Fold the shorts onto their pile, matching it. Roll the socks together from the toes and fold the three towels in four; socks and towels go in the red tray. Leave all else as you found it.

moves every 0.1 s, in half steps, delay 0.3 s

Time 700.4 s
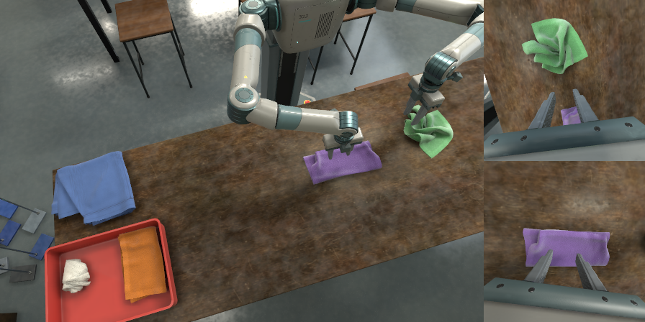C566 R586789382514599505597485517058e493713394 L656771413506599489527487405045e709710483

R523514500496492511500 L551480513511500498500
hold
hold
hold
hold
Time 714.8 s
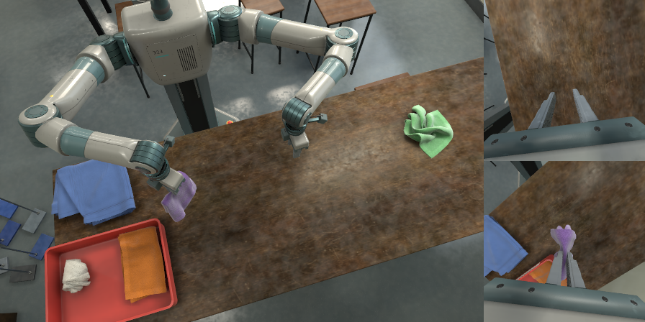C566 R433745331500600500588500452011e353684361 L537765377508600503528500404045e575707448

hold
hold
R479496477495512496500
R459494452490524494500
R444492433488532493500
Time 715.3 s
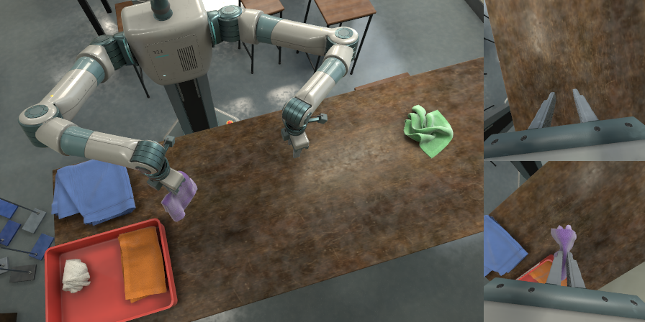C566 R433745331500600500588500452011e353684361 L537765377508600503528500404045e575707448

R439492429486534492500
R441492430486534492500
R443492431484532492500
R443492431486532492500
R443492431486532492500
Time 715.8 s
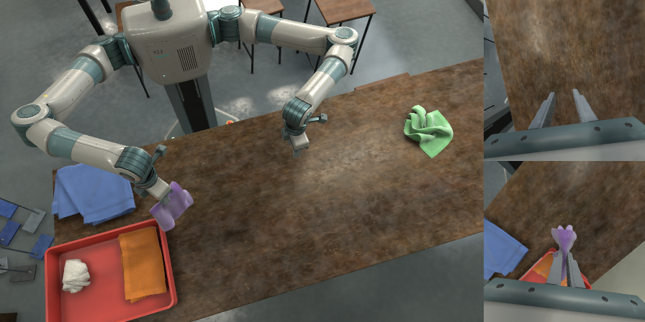C566 R426744321503600494578493438010e346685361 L537765377508600503528500404045e575707448

R441492430486534492500e472502506
R444494429486532492500
R453506428485528490500
R466522427485522490500
R473534425485518490500
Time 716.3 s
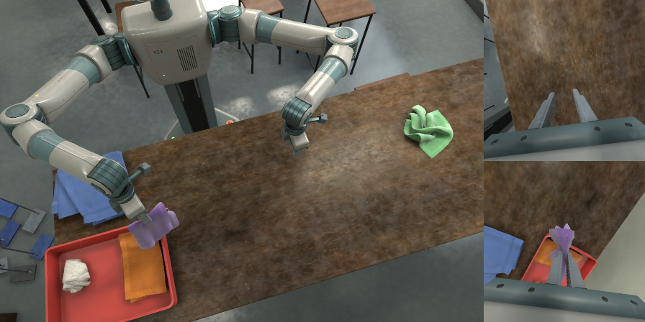C566 R413743305506598482559482422010e337686363 L537765377508600503528500404045e575707448

R476538422487516491500
R476536422485516490500
R476536424485516490500
R475534426485514490500
R473536425485514490500
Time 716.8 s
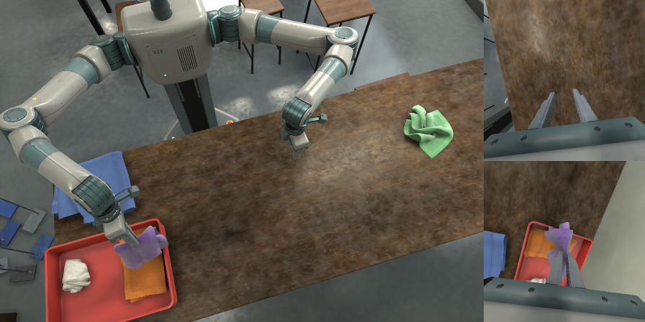C566 R405748287509595470543469415010e333691362 L537765377508600503528500404045e575707448

R474536423485516490500
R476534429487516491500
R485522451490510494500
hold
hold
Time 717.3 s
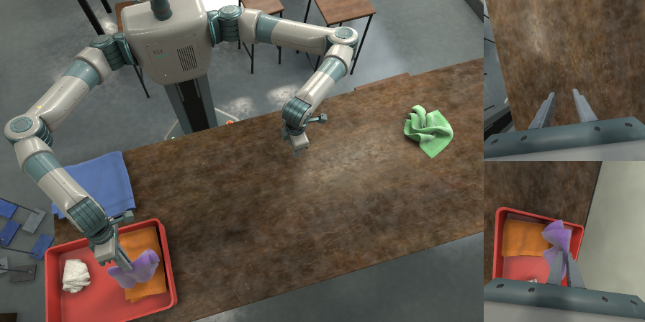C566 R400757269513590459530457415010e333699360 L537765377508600503528500404045e575707448

R499496504
hold
hold
hold
hold
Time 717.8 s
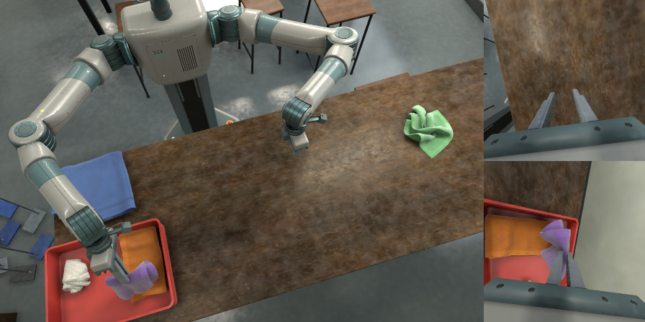C566 R398760263513588455525453415010e334702359 L537765377508600503528500404045e575707448

hold
hold
R497498503
hold
hold
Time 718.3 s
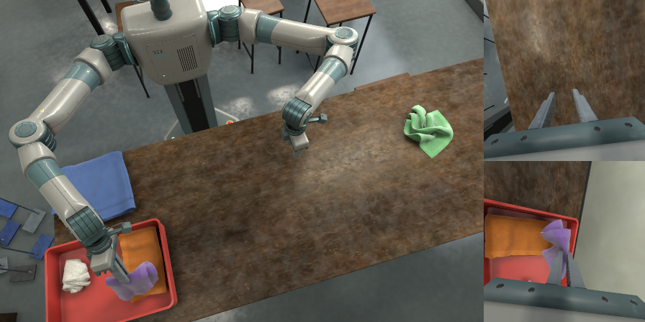C566 R398760263513588455525453415010e334702359 L537765377508600503528500404045e575707448

hold
hold
hold
hold
hold
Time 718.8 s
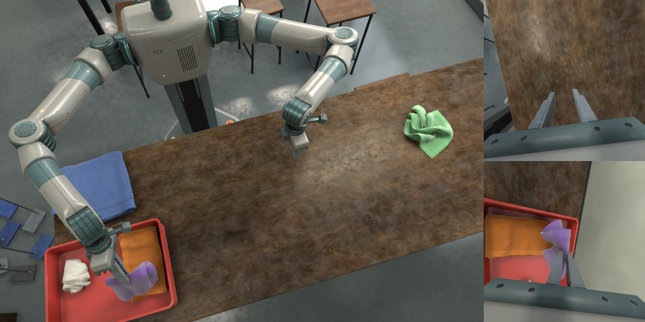C566 R398760263513588455525453415010e334702359 L537765377508600503528500404045e575707448

hold
hold
hold
hold
hold
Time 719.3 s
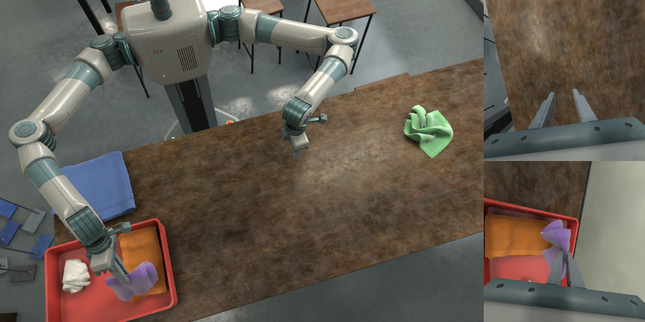C566 R398760263513588455525453415010e334702359 L537765377508600503528500404045e575707448

hold
hold
hold
hold
hold
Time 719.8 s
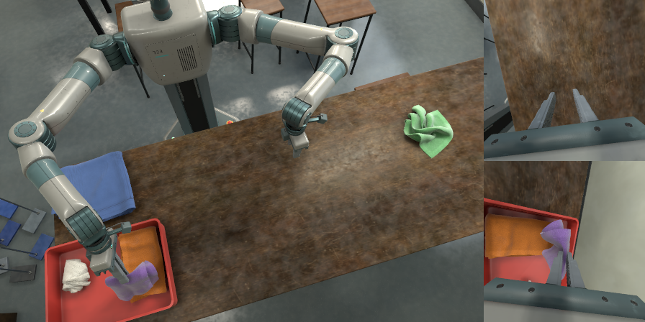C566 R398760263513588455525453415010e334702359 L537765377508600503528500404045e575707448

R503508493
R506522483
R507532475
R508534473
R508532473
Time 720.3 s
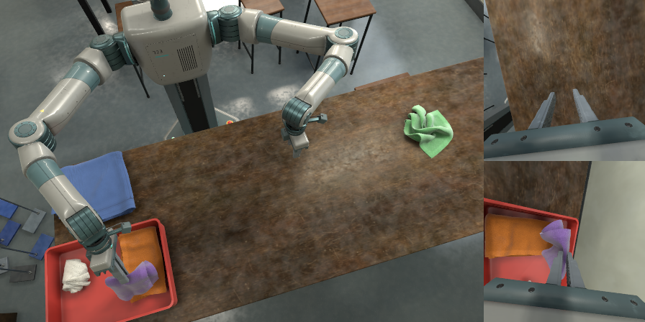C566 R398760263513588455525453415010e334702359 L537765377508600503528500404045e575707448

R509530478
R501526496
R495522518
R490518532e477498504
R486518535e474496507
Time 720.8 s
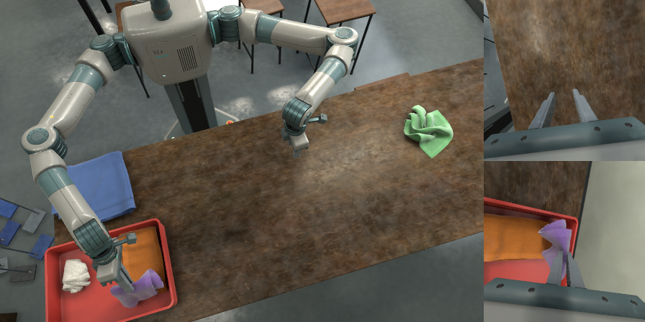C566 R400768257513588455525453415010e341707357 L537765377508600503528500404045e575707448

R488516536e474502507
R488518536
R489522539
R489526541
R488530542
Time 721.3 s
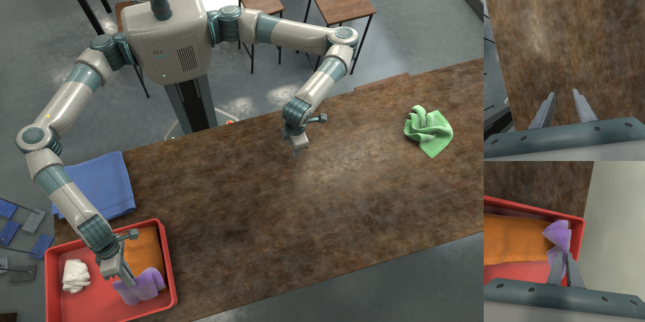C566 R398773261513588454525452416010e335707358 L537765377508600503528500404045e575707448

R488530542
R488530542
R488528542
R487530540503500499500
R487530538504500500500
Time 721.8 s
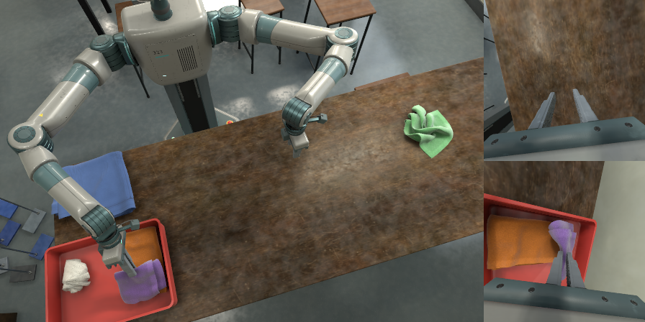C566 R396780270513588454525453416010e327709361 L537765377508600503528500404045e575707448

R488532536
R491532535504500501500
R490532537504500501500
R490532537506500502500
R491528535507500503500
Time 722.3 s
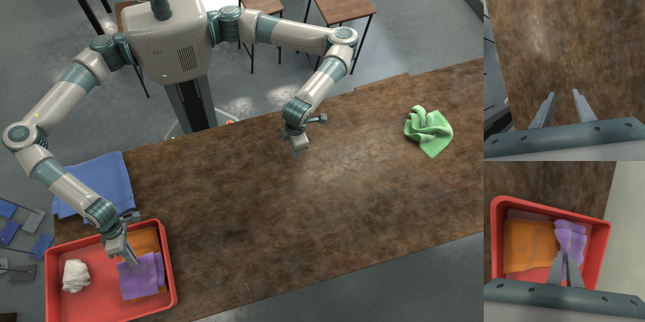C566 R393787278513589456525454415010e320712363 L537765377508600503528500404045e575707448

R490524532509500504500
R490522532510500502500e500500500
R490520531510500502500
R493512523
R497504514504500501500
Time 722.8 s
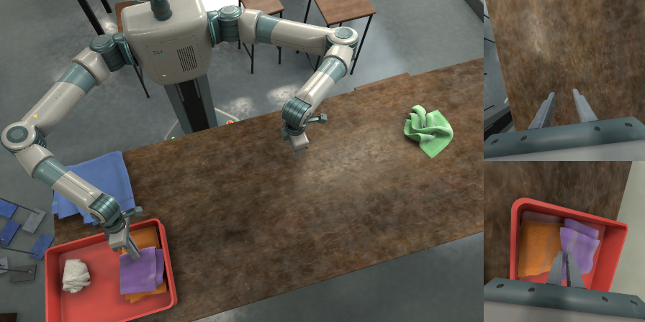C566 R391794286512591460526458413010e317714364 L537765377508600503528500404045e575707448

hold
hold
R500498500
R499498502500500500510
R498500506500500500506
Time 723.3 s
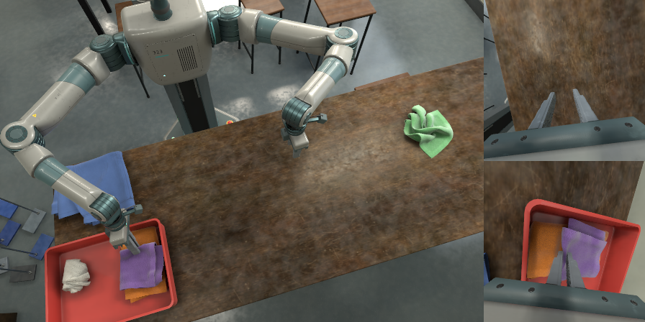C566 R390797290511593464526462411010e317714364 L537765377508600503528500404045e575707448

R496500509500500500504
R496498511
R496492516500500500504
R495484518
R495474519
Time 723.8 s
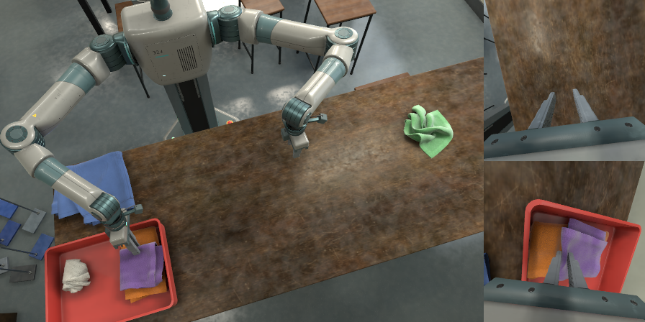C566 R390797290511593464526462411021e316714365 L537765377508600503528500404045e575707448

R495470519
R495466519502500501503
R495458518504500501500
R497446514507500503500
R498438512510500502500
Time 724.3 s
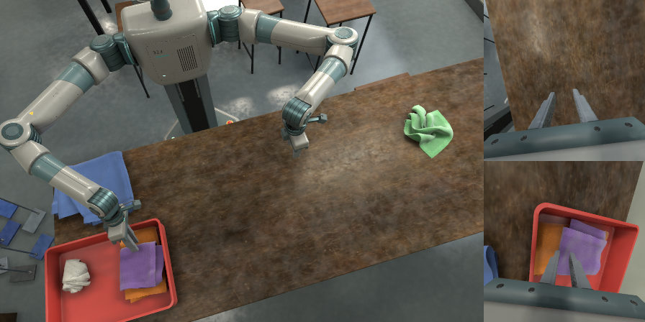C566 R389794293511593464526462411025e314712366 L537765377508600503528500404045e575707448

R497434507512500502508
R491432495514500503500
R486428480515500506505
R483426468517500506500
R481424465517500506505
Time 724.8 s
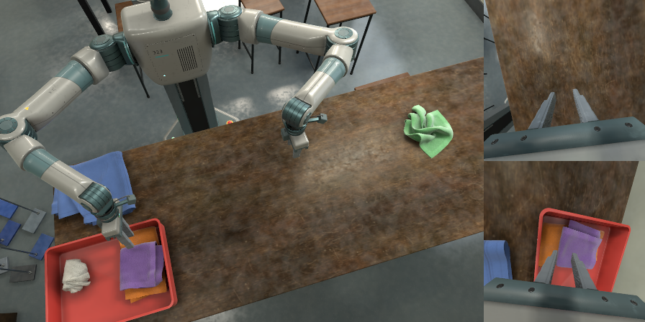C566 R388782296509595469526468409036e313707367 L537765377508600503528500404045e575707448

R480424462518500505500e564464480
R481428465516500504500e565468480
R487450478511500504500
R494476493
hold
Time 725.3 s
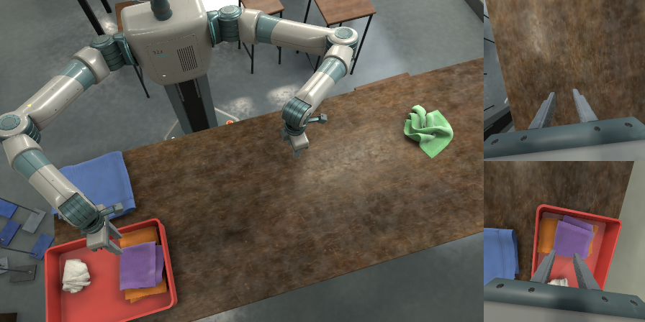C566 R385766289506598482528481406046e322700364 L537765377508600503528500404045e575707448

hold
hold
hold
R499498502
B500504500
